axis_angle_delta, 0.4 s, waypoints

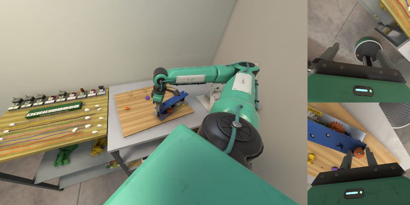R 395 -398 115, -1 0 -100, -46 89 0, 39. L 534 299 267, 0 0 -100, 0 -100 0, 110. Base. Head -46 44. Camera 112 -59 579, 50 -51 -70, -72 -70 0

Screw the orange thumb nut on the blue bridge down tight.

right position: 0.0 0.0 0.0; rotation: 0.02 0.01 1.00 5.7; gripper: 0.0
left position: 0.0 0.0 0.0
base: 0.0 0.0 0.0
